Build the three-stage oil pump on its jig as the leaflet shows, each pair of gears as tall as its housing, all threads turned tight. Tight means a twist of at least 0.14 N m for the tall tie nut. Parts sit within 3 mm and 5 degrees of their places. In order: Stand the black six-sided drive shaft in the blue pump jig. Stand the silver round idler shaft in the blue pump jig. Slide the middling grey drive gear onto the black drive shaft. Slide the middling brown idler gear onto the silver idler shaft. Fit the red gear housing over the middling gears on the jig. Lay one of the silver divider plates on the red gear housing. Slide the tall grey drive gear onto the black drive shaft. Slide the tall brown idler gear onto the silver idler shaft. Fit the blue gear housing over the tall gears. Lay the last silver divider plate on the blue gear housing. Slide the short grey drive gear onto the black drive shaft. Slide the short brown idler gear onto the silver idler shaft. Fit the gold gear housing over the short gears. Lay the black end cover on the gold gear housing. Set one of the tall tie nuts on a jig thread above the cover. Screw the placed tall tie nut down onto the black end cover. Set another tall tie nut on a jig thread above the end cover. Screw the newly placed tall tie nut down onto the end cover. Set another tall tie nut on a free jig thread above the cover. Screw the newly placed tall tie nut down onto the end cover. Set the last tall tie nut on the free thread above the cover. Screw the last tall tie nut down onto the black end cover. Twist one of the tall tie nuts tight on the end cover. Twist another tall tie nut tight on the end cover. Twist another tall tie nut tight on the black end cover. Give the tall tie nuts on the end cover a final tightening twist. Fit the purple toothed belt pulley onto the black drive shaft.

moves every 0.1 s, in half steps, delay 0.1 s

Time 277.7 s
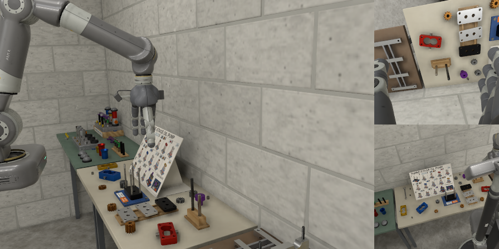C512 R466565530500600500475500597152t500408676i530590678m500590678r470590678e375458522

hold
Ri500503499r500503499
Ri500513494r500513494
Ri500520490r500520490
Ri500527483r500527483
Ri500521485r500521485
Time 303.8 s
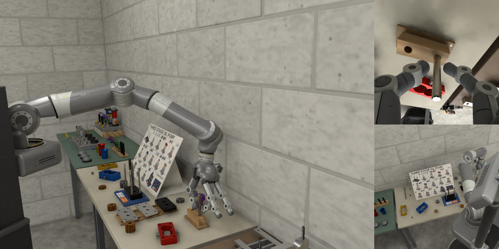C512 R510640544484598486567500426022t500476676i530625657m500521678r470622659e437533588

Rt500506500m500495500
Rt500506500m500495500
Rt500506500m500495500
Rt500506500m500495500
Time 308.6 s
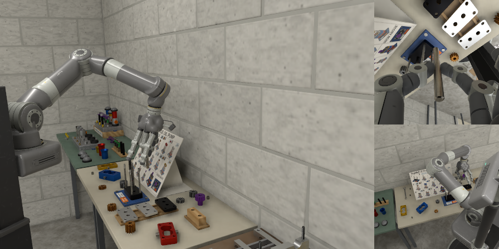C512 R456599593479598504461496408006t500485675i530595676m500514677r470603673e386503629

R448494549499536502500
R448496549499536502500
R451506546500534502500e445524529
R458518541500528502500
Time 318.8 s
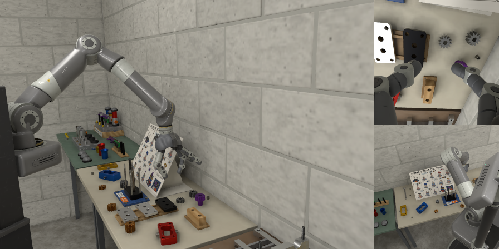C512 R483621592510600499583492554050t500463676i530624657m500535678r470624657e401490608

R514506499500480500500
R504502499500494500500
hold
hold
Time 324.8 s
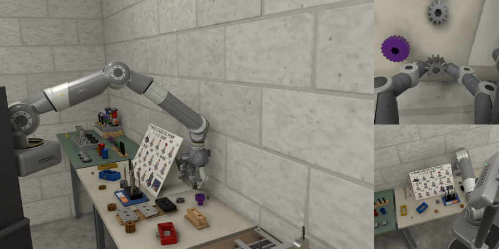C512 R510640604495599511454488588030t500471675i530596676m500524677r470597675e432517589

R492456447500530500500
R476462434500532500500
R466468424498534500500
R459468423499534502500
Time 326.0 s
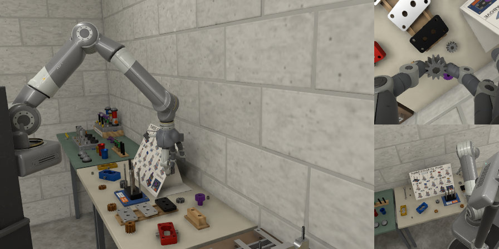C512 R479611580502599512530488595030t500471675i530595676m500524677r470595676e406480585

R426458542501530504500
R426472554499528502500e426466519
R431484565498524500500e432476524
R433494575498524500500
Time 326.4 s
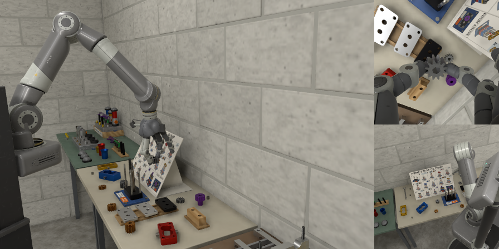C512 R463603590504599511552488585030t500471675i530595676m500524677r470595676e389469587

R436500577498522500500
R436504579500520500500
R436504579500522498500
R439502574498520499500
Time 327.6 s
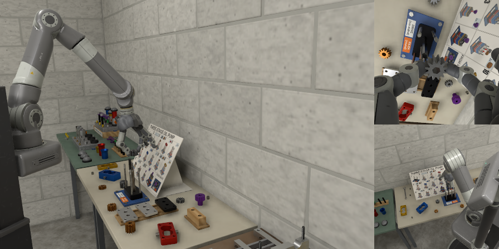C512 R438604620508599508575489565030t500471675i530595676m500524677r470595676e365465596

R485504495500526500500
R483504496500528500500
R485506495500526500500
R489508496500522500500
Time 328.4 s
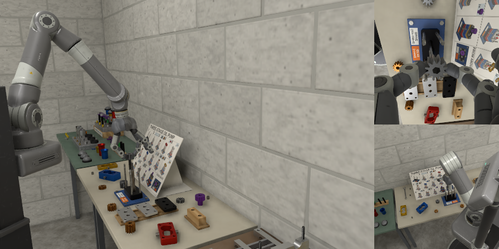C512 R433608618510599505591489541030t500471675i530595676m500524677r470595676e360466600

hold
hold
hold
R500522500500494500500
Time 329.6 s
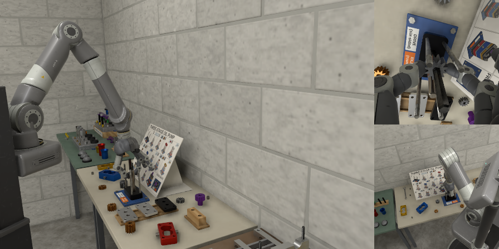C512 R433632618508599507578489562030t500471675i530595676m500524677r470595676e380475606

R500528500500494500500e532514497
R500512498500498500500e518506496
Re505500497
hold
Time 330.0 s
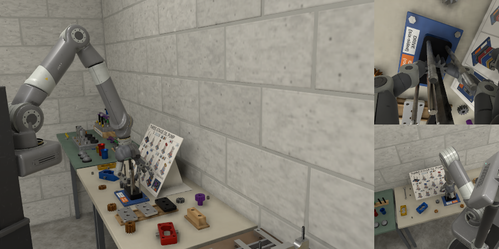C512 R433637618508599508575489566030t500471675i530595676m500524677r470595676e387479607

hold
hold
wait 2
R502500500
hold
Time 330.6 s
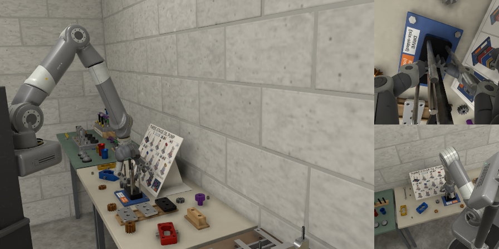C512 R433637618508599508575489566030t500471675i530595676m500524677r470595676e387479606

hold
hold
Rt500519493m500473489
Rt500508498m500488497
Rt500499500m500501500
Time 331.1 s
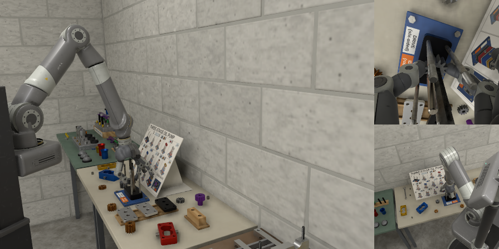C512 R433638618508599508575489565030t500471675i530595676m500524677r470595676e387479606

Rt500498500m500501500
Rt500497500m500502500
Rt500496500m500503500
Ri500505497m500505500r500505498
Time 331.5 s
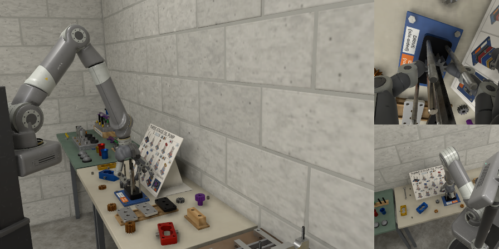C512 R433637618508599508575489566035t500469675i530595676m500527678r470595676e387479606

Ri500516491r500515492
Ri500520488m500503500r500517491
Rt500499500i500519488m500502500r500516490
Ri500514490r500515489
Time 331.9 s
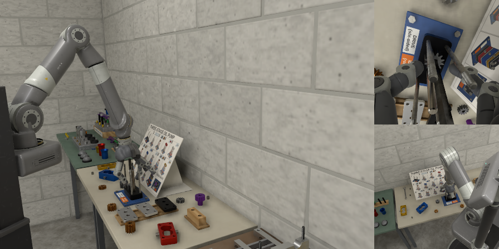C512 R433637618508599508575489566043t500466675i530608669m500532678r470608670e387479606

Ri500509493r500511491
Ri500506495r500508494
hold
Rr500502498
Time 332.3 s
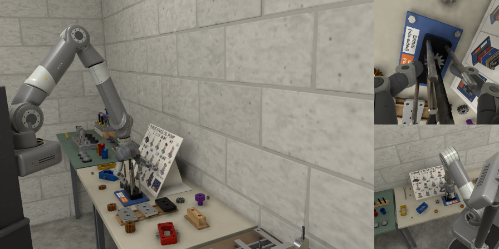C512 R433637618508599508575489566044t500465675i530623658m500533678r470622659e387479606

hold
hold
hold
R500476500500504498500t500498500m500501500
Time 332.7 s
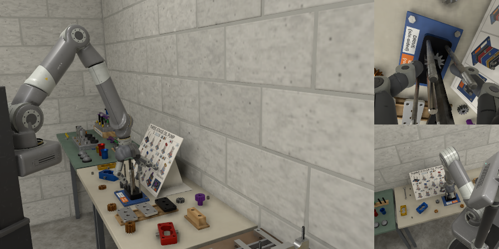C512 R433637618508599508575489566044t500465675i530624657m500533678r470624657e387479606

R498450500498510499500m500502500
R496434501496516499500
R499430502495524497500
R500424502493530497500e424474493
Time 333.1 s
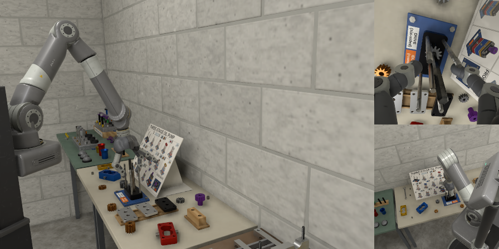C512 R433628618509599506579489560047t500464675i530624657m500534678r470624657e377474607

R500420502491534498500e430474483
R502418501491536498500
R502418501492536500500
R500418502490536500500
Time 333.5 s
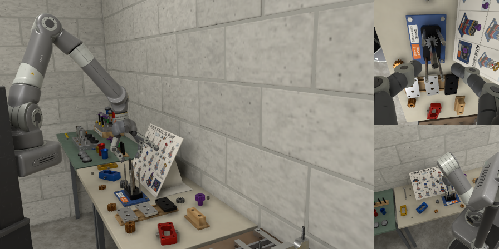C512 R433608618512599498593490536048t500464675i530624657m500535678r470624657e361468604

R500418502490536500500
R500426500490536500500
R499436496490536500500
R497460488490536502500
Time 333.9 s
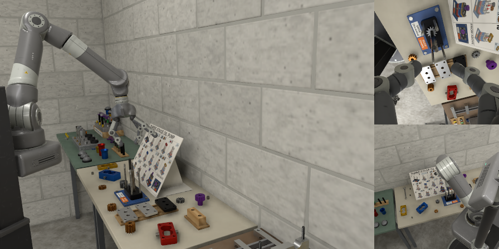C512 R433591618510599489599491509048t500464675i530624657m500535678r470624657e350466602

R493486479490536502500
R488514468490536502500
R485534460491536504500
R482544459493536504500e507532548
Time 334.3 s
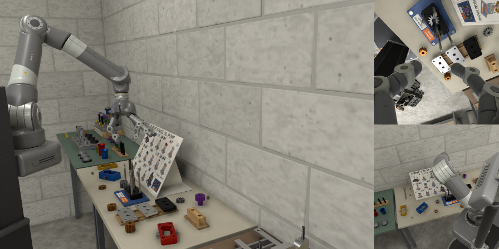C512 R431590612504598480598492481048t500464675i530624657m500535678r470624657e346469606

R482548457493536504500
R481548455493536504500
R483546455495534505500
R484546457495534505500
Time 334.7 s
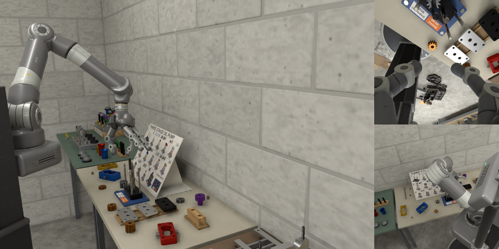C512 R426601602494597475589494455048t500464675i530624657m500535678r470624657e349476616

R482546457495536505500
R481546455495536505500
R483546455496534507500
R484546457496534507500
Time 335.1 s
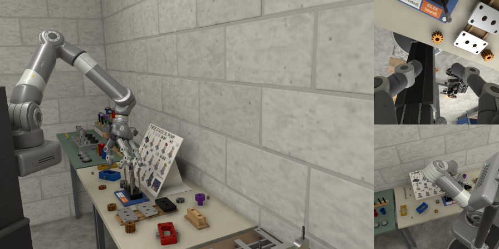C512 R422611592482595475574495432048t500464675i530624657m500535678r470624657e357483623

R485544460497536505500
R488542468497536507500
R492540475497534507500
R498538484497534507500
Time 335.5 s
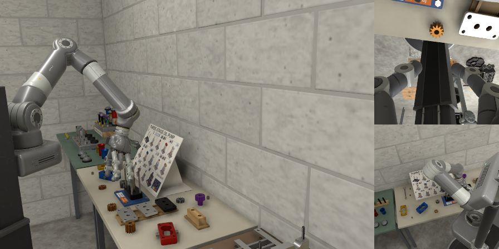C512 R418621584470593479552497415048t500464675i530624657m500535678r470624657e369491628

R499534494497536507500
R500534498499536506500
R501534498500534508500
R503532497500534508500
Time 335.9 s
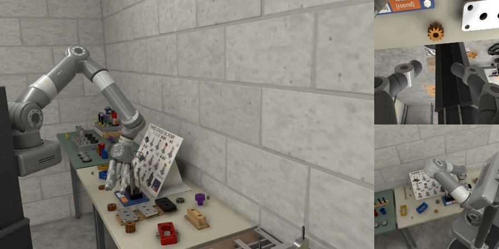C512 R418629583460591487527498404048t500464675i530624657m500535678r470624657e381499630

R501532498501536506500e547538499
R500534498501534506500
R501534498502534508500
R501530498504532507500
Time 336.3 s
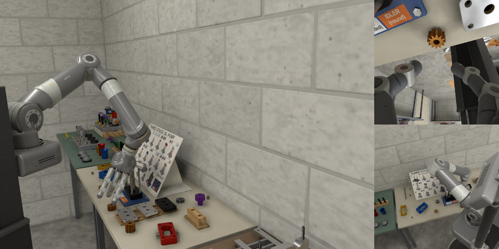C512 R418636583454589497504499400048t500464675i530624657m500535678r470624657e392508630

R501526496503528505500
R500516498500516502500
hold
hold
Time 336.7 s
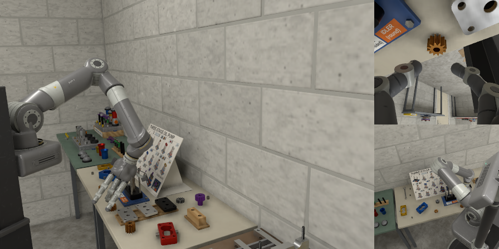C512 R418641582450586508484500401048t500464675i530624657m500535678r470624657e401514627

hold
R500514498500502500500
R500530500500504500500
R502536500500504500500
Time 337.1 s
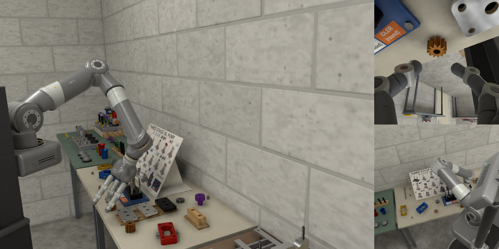C512 R418644582450586508483500401048t500464675i530624657m500535678r470624657e401515627

R502536500
R500532498
R498526500
R500514500
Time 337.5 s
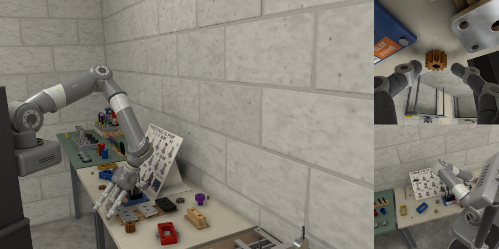C512 R418651582450586509481500402048t500464675i530624657m500535678r470624657e405521627

R500504500500502498500
hold
Rt500503500m500496500
Rt500511500m500488500
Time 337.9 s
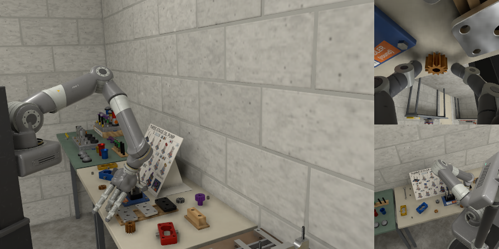C512 R418652582451587509481500402048t500464675i530624657m500534678r470624657e405523628

Rt500511500m500488500
Rt500511500m500494500
Rt500504499i500498501m500492497r500498502
Rt500511495i500493506m500478491r500495505
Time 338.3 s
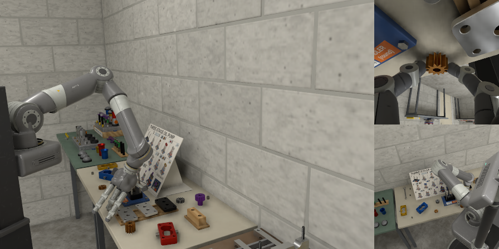C512 R418652582451587509481500402033t500472676i530624657m500528679r470624657e405523628

Rt500519492i500492506m500466485r500493506
Rt500520492i500492506r500492506
Rt500522492i500492506m500466486r500492506
Ri500492505r500492506
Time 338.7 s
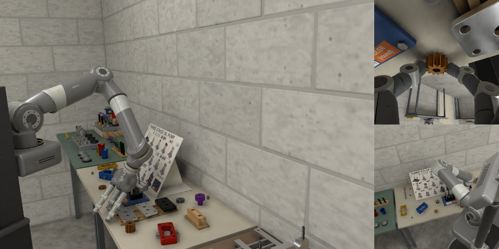C512 R418652582451587509481500402030t500472675i530615664m500525677r470616664e405523628

Ri500492505r500492505
Ri500492505r500492505
Ri500492504r500492505
R500494500i500492504r500492505
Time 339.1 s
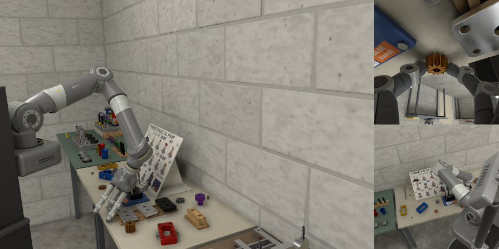C512 R418652582451587509481500402030t500472675i530605670m500525678r470607670e405523628

R502472500i500493504r500492504
R502446500
R500424500i500496503r500497501
R504412499500502502500i500496502r500496501
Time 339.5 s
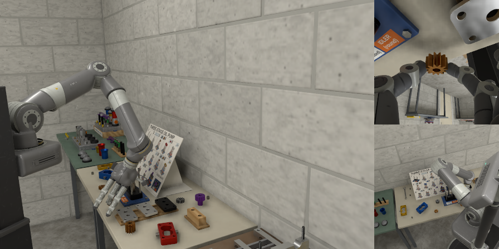C512 R419644582451587509481500402030t500472675i530598675m500525678r470598675e403517627

R516412498500506502500e479440480
R528414496500512502500e486448477
R544418496500520502500
R556426493500526502500
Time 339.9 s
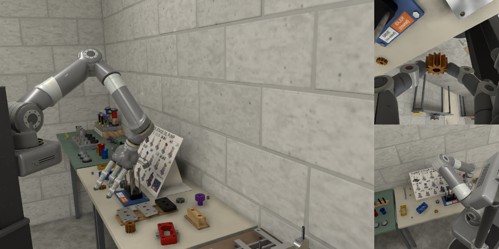C512 R422627582452587512475500403030t500472675i530594676m500525678r470594676e397503623

R558434495500528502500
R554442502500530500500
R540458513500532500500
R524474523502534501500
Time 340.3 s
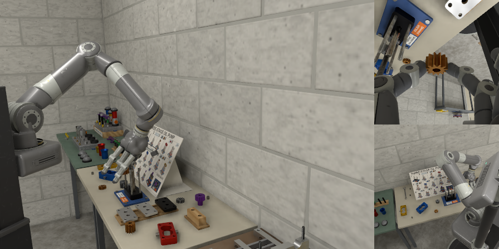C512 R435610582456587523452500412030t500472675i530594676m500525678r470594676e399496616

R510490535502534500500
R500500543500532500500
R491506549500532500500
R492508551500534500500
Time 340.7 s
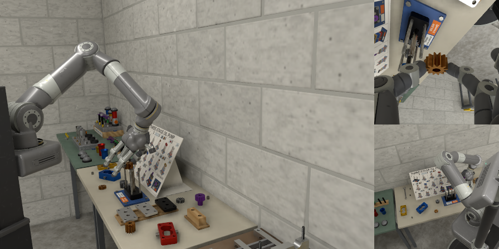C512 R437608591463587534431500427030t500472675i530594676m500525678r470594676e397496617

R493506547500534500500
R493506547500532500500
R492506543500530500500
R492504537502524500500e467518533
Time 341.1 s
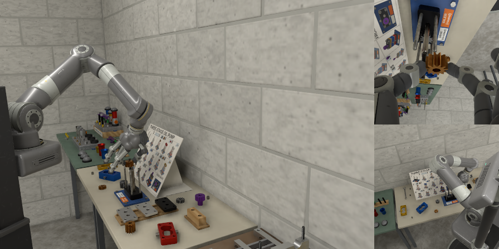C512 R436610602473587542415499447030t500472675i530594676m500525678r470594676e390499625

R497502521502514500500e478514522
Re493504506
R500500500500500500500
R500498498
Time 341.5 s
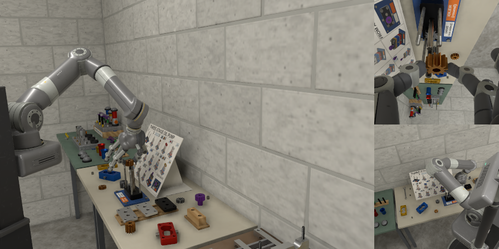C512 R435611606477587545411500455030t500472675i530594676m500525678r470594676e385502629

R500500502
R507508511500498500500
R513516520
R512524518500498500500
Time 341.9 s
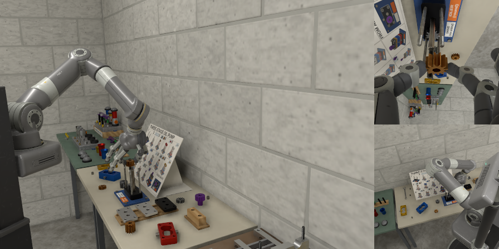C512 R436612607477587544411500455030t500472675i530594676m500525678r470594676e385502630

R507528513
R503524505
R500520500
R500516498
